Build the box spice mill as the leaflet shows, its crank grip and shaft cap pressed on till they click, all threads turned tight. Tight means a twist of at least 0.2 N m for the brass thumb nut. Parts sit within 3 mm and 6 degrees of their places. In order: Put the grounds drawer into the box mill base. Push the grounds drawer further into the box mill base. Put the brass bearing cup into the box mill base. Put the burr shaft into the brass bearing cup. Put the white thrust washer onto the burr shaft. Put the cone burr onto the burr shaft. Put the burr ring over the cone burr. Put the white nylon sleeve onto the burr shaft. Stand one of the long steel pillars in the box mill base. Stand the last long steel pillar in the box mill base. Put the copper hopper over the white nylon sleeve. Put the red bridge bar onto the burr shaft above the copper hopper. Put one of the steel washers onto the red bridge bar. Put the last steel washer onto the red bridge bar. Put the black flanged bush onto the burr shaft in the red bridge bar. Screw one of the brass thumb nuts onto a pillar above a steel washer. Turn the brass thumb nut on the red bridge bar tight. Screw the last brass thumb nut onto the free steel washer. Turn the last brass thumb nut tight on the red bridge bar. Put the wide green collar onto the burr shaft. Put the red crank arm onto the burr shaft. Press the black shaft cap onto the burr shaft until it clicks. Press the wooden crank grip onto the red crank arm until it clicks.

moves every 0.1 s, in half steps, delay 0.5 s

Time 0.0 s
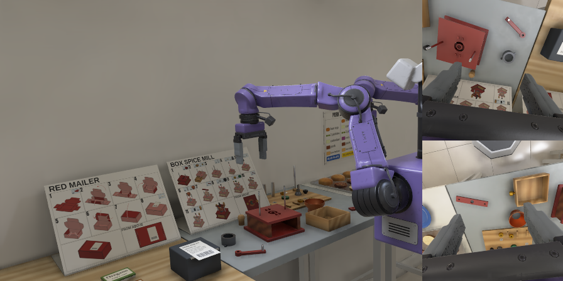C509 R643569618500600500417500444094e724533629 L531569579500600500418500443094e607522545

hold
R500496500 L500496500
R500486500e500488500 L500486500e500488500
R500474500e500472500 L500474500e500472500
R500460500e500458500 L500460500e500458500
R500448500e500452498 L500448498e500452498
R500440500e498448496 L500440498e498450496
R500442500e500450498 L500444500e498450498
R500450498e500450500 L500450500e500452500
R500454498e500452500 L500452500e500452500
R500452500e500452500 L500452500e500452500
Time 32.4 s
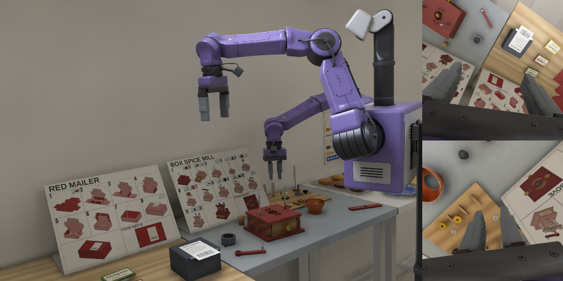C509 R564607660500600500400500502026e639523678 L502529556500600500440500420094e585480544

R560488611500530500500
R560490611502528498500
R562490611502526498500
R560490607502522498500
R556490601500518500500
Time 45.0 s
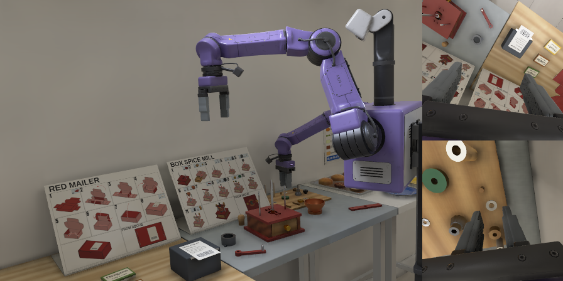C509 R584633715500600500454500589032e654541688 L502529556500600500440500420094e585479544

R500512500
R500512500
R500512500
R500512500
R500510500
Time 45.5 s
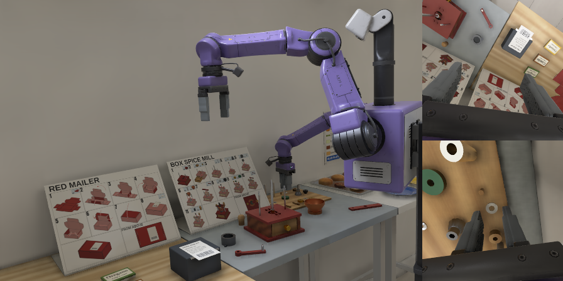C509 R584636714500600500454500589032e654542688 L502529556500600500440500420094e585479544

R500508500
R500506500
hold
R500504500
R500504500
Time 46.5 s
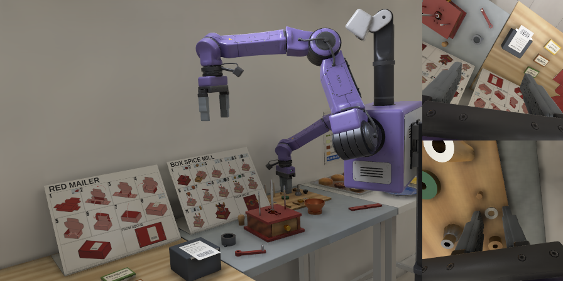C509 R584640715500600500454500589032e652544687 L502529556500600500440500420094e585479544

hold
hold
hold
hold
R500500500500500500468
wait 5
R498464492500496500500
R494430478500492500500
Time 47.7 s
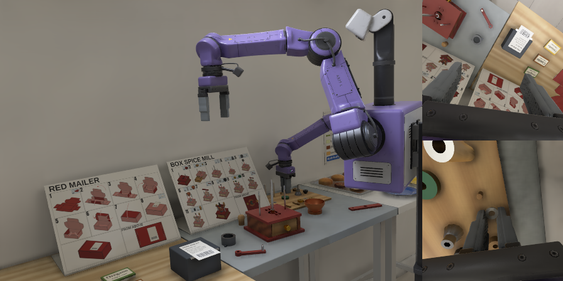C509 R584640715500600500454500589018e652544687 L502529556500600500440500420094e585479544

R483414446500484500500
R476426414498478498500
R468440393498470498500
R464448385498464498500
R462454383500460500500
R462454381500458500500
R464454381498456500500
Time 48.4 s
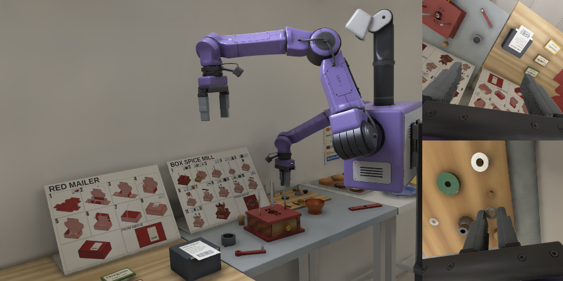C509 R582628709499600500448499586018e655539688 L502529557500600500440500420094e585479544

R464454381498454500500
R464454383498452500500
R462454383500450500500
R462454383500450500500
R464454383498452500500
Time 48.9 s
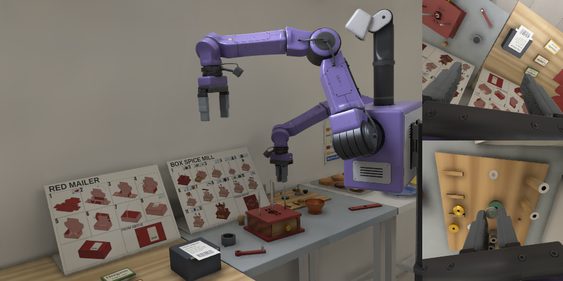C509 R573616682500600501425500567018e652530685 L502529556500600500440500420094e585479544

R464454385498454500500
R464454383498454500500
R464454383500456500500
R462454383500458500500
R462454385500462500500
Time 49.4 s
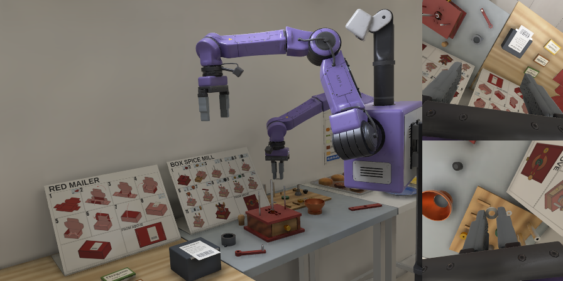C509 R565606655500600500406500533018e641523679 L502529556500600500440500420094e585479544

R462454385498466500500
R466456391498472500500
R470462405498478502500
R481476438500486502500
hold
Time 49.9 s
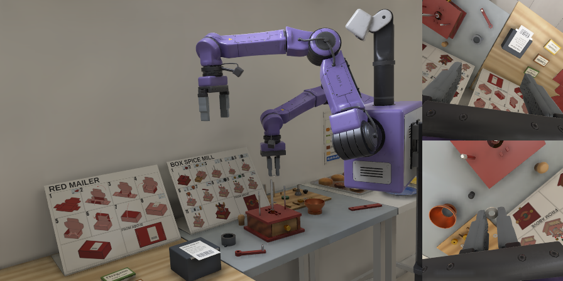C509 R556595628500600500400500498018e628518668 L502529556500600500440500420094e585479544

R500498496
R502500502498500500500
hold
hold
R500504496
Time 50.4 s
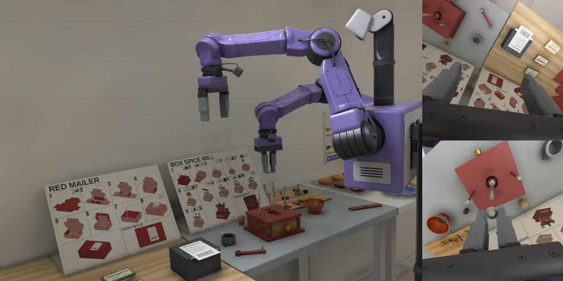C509 R549587606500600500402500479018e617515654 L502529556500600500440500420094e585479544

R500508494
R500510492
R502510494
R502510492
R502510492
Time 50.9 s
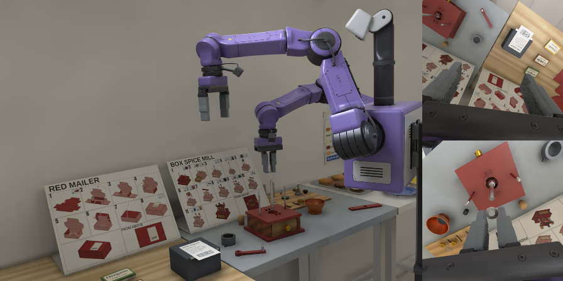C509 R549587606500600499402500479018e617515654 L502529556500600500440500420094e585479544

R502510490
R502510492
R502510494
R500508496
R500508498
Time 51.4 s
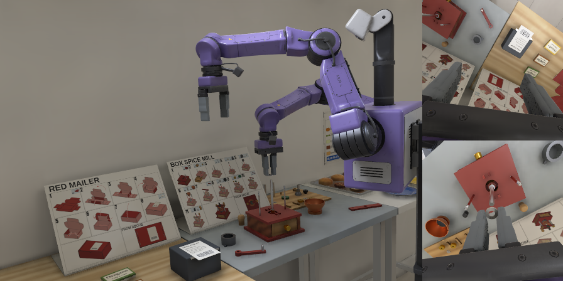C509 R549589605500600499402500479018e616516653 L502529556500600500440500420094e585479544

R500508500
hold
R500504500
R500504500
hold
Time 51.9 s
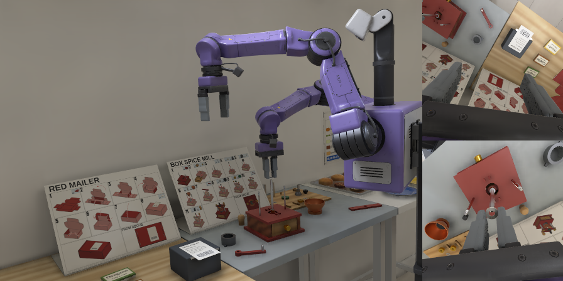C509 R550591603500600499402500479018e615517653 L502529556500600500440500420094e585479544

R500504500
hold
R502504500
hold
R502506500
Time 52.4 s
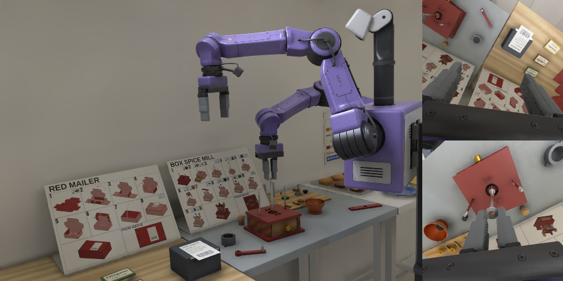C509 R550592603500600499402500479018e615518653 L502529556500600500440500420094e585479544

R500508500
hold
hold
hold
R502514500492500498500
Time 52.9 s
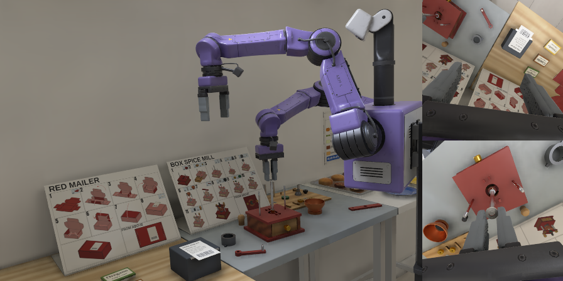C509 R550593603500600499402500479018e615518653 L502529556500600500440500420094e585479544

R502528500484500496500
R502542500472500495500
R500546500466500493500
R500546502460500493500
R500546500462500493500
R502552500472500495500
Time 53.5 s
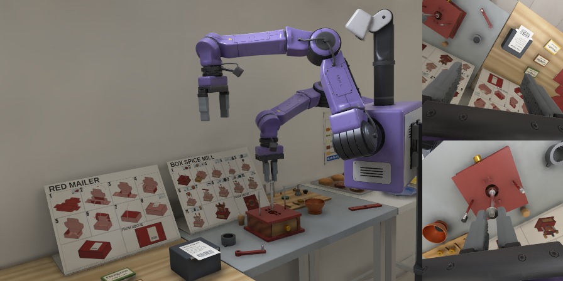C509 R550595603500600498402500479018e614519653 L502529556500600500440500420094e585479544

R500558498
R502562498
R500566498
R500556500
R500540500
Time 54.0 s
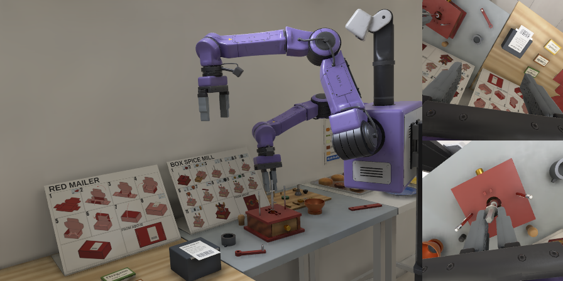C509 R550605603506596472402500479017e616533662 L502529556500600500440500420094e585479544

R502522500
hold
hold
hold
hold
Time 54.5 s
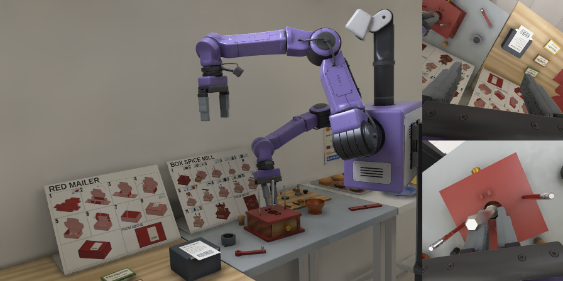C509 R550619603507594466402500478018e615543663 L502529556500600500440500420094e585479544

R500500500500500500500
hold
hold
hold
R500500500500500500510
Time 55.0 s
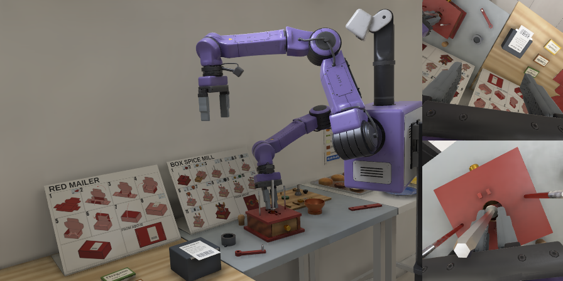C509 R550621603507594467402500479018e615544663 L502529556500600500440500420094e585479544

hold
hold
hold
R500486498
R500454498
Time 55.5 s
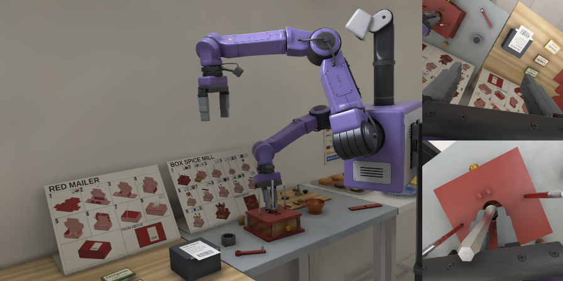C509 R550621603507594467402499479018e615544663 L502529556500600500440500420094e585479544

R500418498
R502392500
R502382500
R500376500
R500376502500500498500
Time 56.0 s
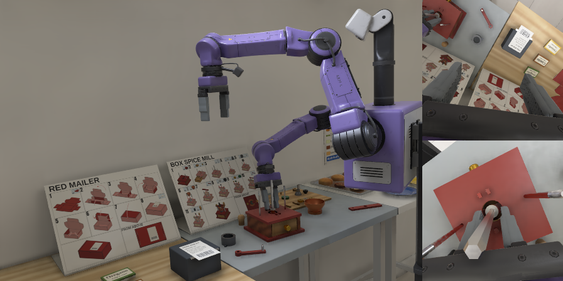C509 R550621603507594466402500479028e615544663 L502529556500600500440500420094e585479544

R502378506500502498500
R510392522500504498500
R527426556500510500500
R542464587500514500500
R550500605500516498500
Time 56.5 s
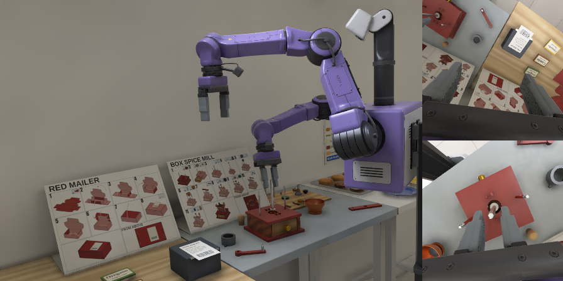C509 R550597603506594467402499479028e618532664 L502529556500600500440500420094e585479544

R552522611500518498500
R550536609500520498500
R550542605500522498500
R550544605500524498500
R550546605502524500500
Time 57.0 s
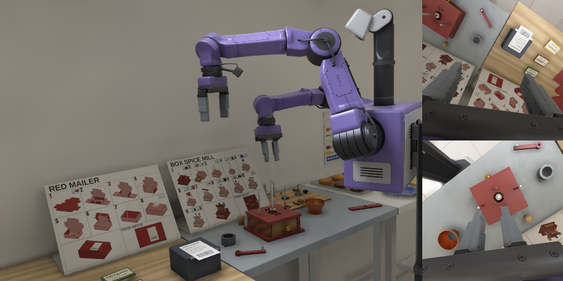C509 R554576611505594466401499484028e626522669 L502529556500600500440500420094e585479544

R550546607502524500500
R550546605502524498500
R548544605502526498500
R548542603502526498500
R548544605502526498500
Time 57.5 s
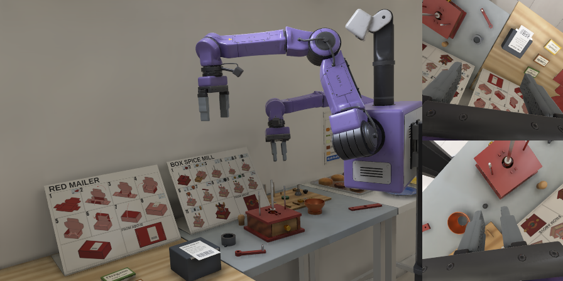C509 R566583636499594465400500501028e645526682 L502529556500600500440500420094e585479544

R548544603500524500500
R548548605500524500500
R548550603502524500500
R546556599502522498500
R544562595502522498500
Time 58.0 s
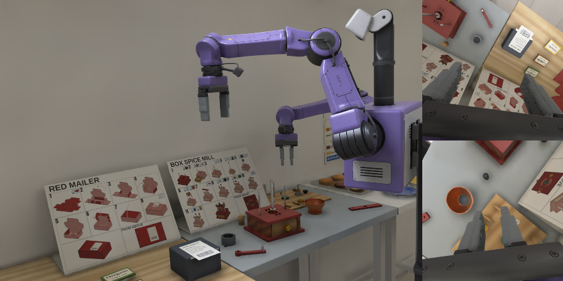C509 R577593661493594467402500521028e664531688 L502529556500600500440500420094e585479544

R542572589502520498500
R535580579502518500500
R527586560500514500500
R519578538500510500500
R508548516
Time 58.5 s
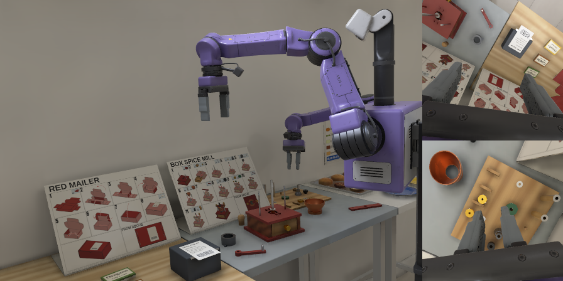C509 R588605685487594469408500540028e677537689 L502529556500600500440500420094e585479544

R502518504
hold
hold
hold
R500522500
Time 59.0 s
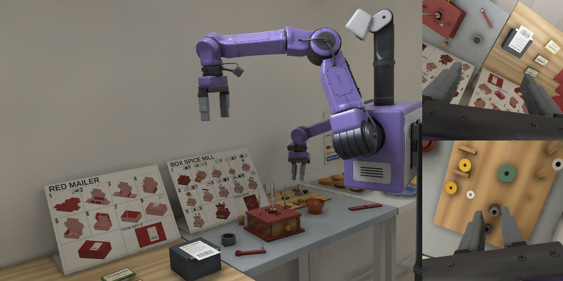C509 R596623702484594471414501551028e679543689 L502529556500600500440500420094e585479544

R500544500502500500500
R502554500
R500544500
R500526500
hold
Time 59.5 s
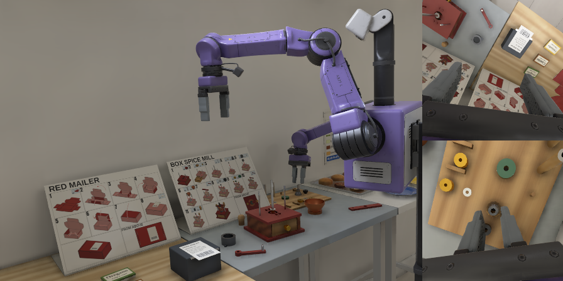C509 R596625702483594472415500552028e679544690 L502529556500600500440500420094e585479544

hold
hold
R500500500500500500472
hold
hold
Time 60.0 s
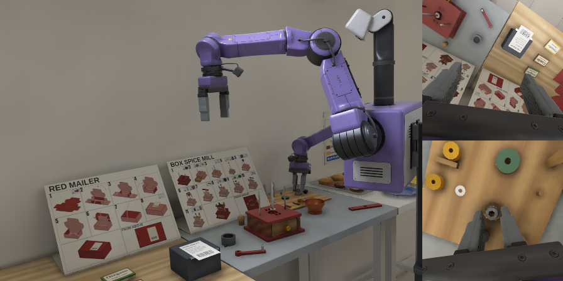C509 R596635702484595472414500552028e676547690 L502529556500600500440500420094e585479544

hold
R496482492
R490452476500498500500
R477430452500496500500
R463428423500492500500
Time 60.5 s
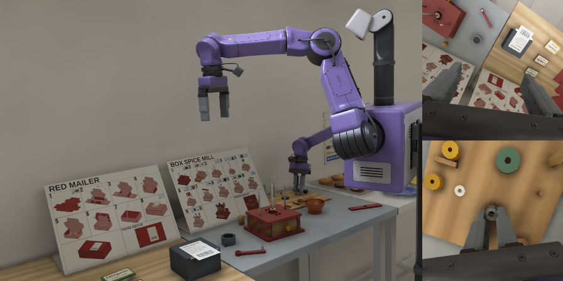C509 R596635702483595472415500552017e676547690 L502529556500600500440500420094e585479544

R452436401500490500500
R448444393500488500500
R448446391498486500500
R448446393498484500500
R450446393498484500500
R450446393500484500500
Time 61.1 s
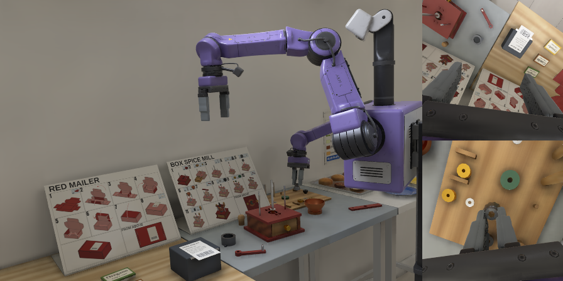C509 R593625695484595472413500550017e677543690 L502529557500600500440500420094e585479544

R450446391500484500500
R448444391500484500500
R448446391498484500500
R448446393498484500500
R448446393498484502500
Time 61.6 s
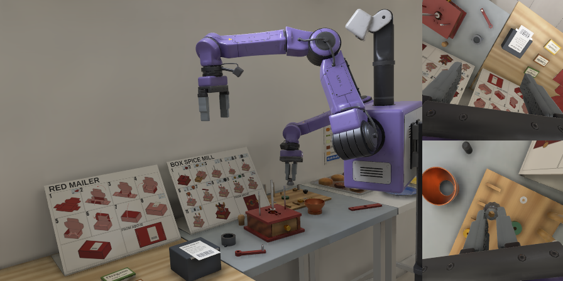C509 R580612670487595471408500540017e668538689 L502529556500600500440500420094e585479544

R448446393500486502500
R448446393500486502500
R448446391500488500500
R450446395500490500500
R454450403498492500500
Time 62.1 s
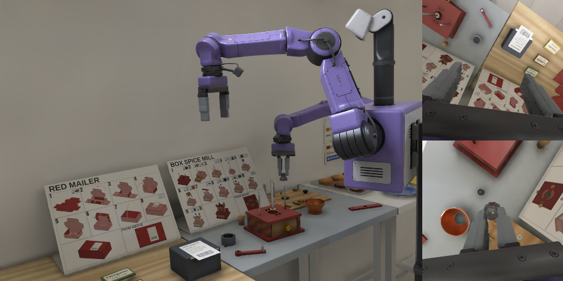C509 R568600645492595469404501527017e652531685 L502529556500600500440500420094e585479544

R465462427498494502500
R481480460
hold
hold
hold
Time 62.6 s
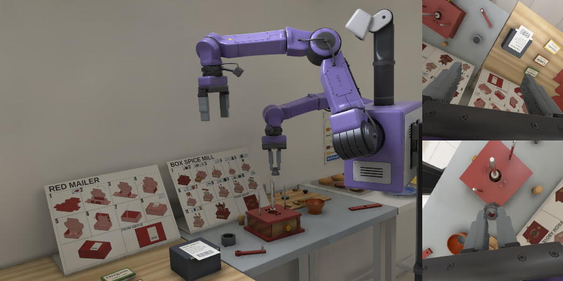C509 R556587620495595469401501517017e633525675 L502529556500600500440500420094e585479544

hold
R500500496
R500502492500498500500
R500504490
R498504490500498500500
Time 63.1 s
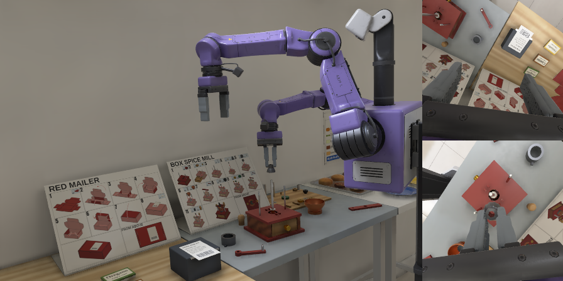C509 R551582610495595468401500515017e627523670 L502529556500600500440500420094e585479544

R498504490500498500500
R498504488
R500506488500496500500
R500506488
R498504490
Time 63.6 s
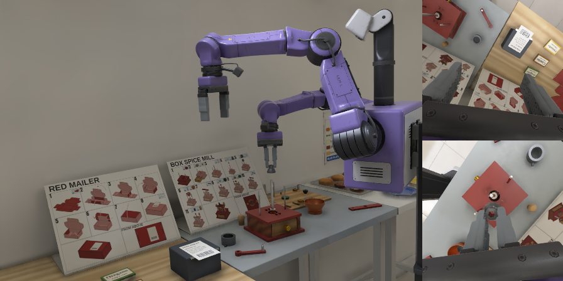C509 R551583609496595468401500514017e626524669 L502529556500600500440500420094e585479544

R498504490500498500500
R498504490
R500506488500498500500
R498504488500498500500
R500504488
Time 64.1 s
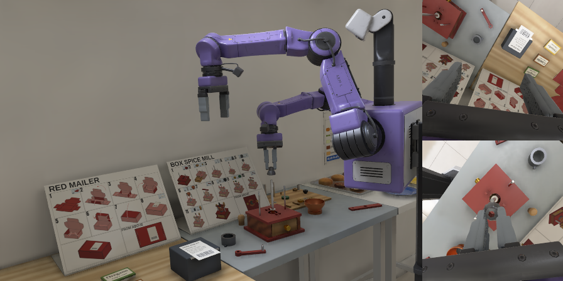C509 R551584606496595468401500512017e624524668 L502529556500600500440500420094e585479544

R500506490500498500500
R500508494
R500508498
R500508500
R500506500
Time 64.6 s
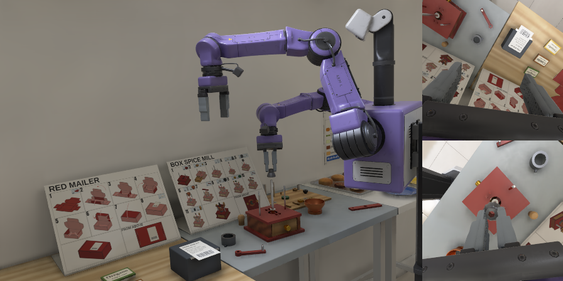C509 R551585604497595468401500510017e623525667 L502529556500600500440500420094e585479544

R500506500
R500506500
R500506502
R502506502
R500508502
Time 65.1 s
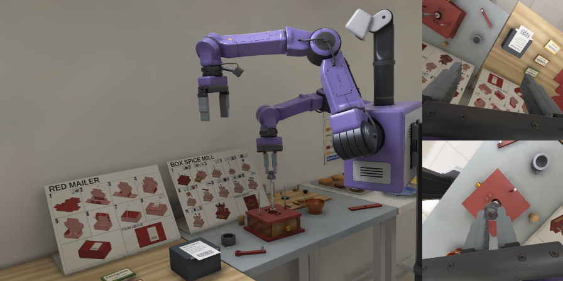C509 R550587603497595468400500509017e622526666 L502529556500600500440500420094e585479544

hold
R500504500
hold
hold
hold
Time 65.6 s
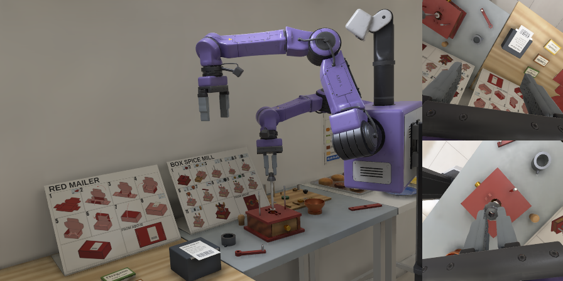C509 R550589603497595468400500509017e622526666 L502529556500600500440500420094e585479544

R500512500500502500500
R500526502500504500500
R502540502
R502546500
R500550500
R500552500
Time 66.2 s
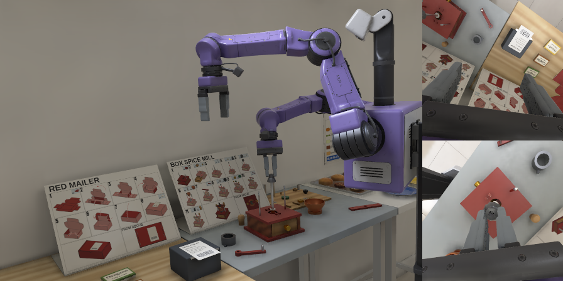C509 R550590603497595468400500509017e621527666 L502529556500600500440500420094e585479544

R500554500
R502556500
R502558500
R500556500
R500546500
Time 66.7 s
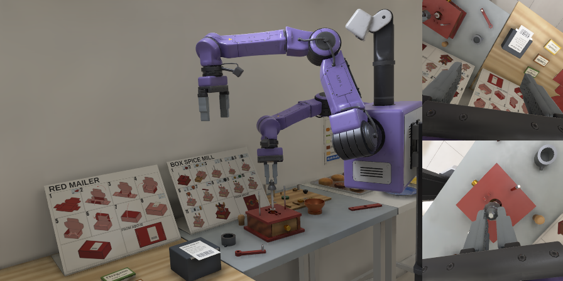C509 R550599603497595468401500511017e621531667 L502529556500600500440500420094e585479544

R500534500
hold
hold
R500500500
hold
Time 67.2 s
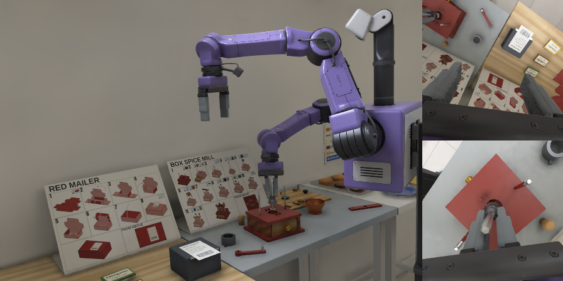C509 R550612603497595468401500511017e619538667 L502529556500600500440500420094e585479544

hold
hold
R500500500500500500510 L500500500500500500474
R500500500500500500509
hold
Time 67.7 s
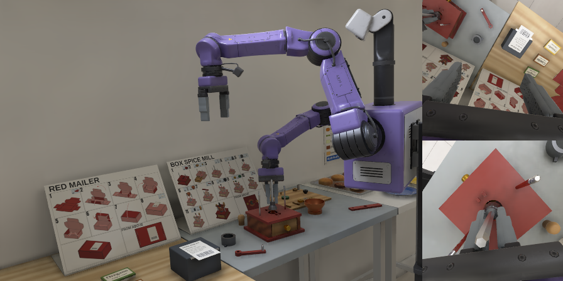C509 R550616603497595468401500511017e618540666 L502529556500600500440500420094e585479544

hold
R502480500 L502520504500494498500
R500444500 L504556510498482496500
R500406502 L506594518496466494500
R500384502 L506616522494452490500
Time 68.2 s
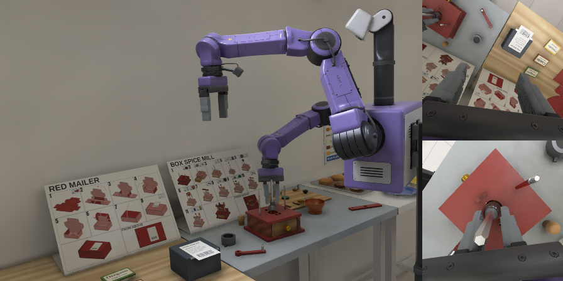C509 R550616603497595468401500511026e618540666 L502529556500600500440500420068e585479544

R502376500 L506624524494442488500e471520529
R500372500 L508626526496434486500e458518513
R508392520502502500500 L508624524498430484500e454520513
R523428558504504500500 L508620524500428484500e448524511
R540474591504508498500 L508614526500428484500e444524507
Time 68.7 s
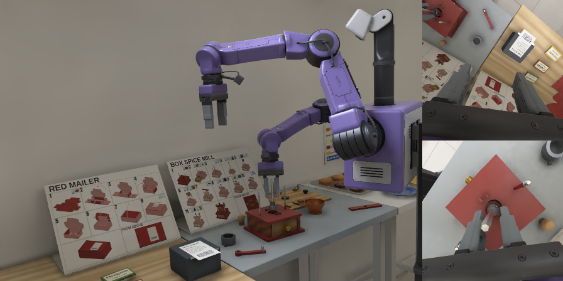C509 R550608603496595468401500511026e619536667 L502537558502600499449500414068e584481547

R546510613506508498500 L511612530502428484500e446528505
R548530617506510498500 L509612532504426484500e448534511
R548542617508510498500 L507614530508426484500e450538515
R548544613510512496500 L505614528510428486500
R548546613510512496500 L503618528512428488500
